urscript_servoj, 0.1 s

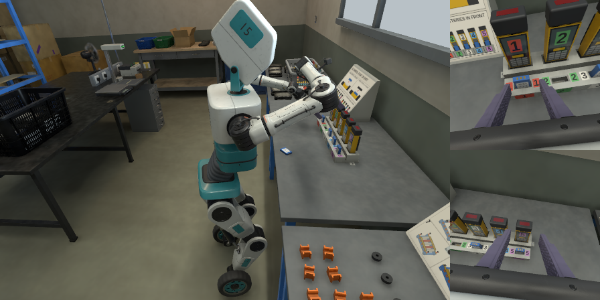R joints 113 5 -86 89 -113 101 92, 551 6 1129, 68 -17 -71, -23 -97 0, 59. L joints 90 65 -102 91 -104 36 20, 648 365 906, 68 -16 -71, -24 -97 -1, 59. Torso joints 328. Base. Camera -91 -1031 1595, 7 85 -53, 99 -12 -6
servoj([1.9637, 0.0826, -1.4935, 1.5467, -1.9640, 1.7686, 1.6073]) # right
rq_move(138) # right
servoj([1.5787, 1.1365, -1.7720, 1.5799, -1.8207, 0.6289, 0.3438]) # left
rq_move(137) # left
set_torso([0.328])
set_base([0.000, 0.000, 0.0000])

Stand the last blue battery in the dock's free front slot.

servoj([2.0794, 0.0649, -1.4726, 1.4370, -1.8701, 1.7762, 1.5160]) # right
servoj([1.6704, 1.1443, -1.7753, 1.7139, -1.8101, 0.8498, 0.3403]) # left
rq_move(143) # left
set_base([0.000, 0.000, -0.0003])
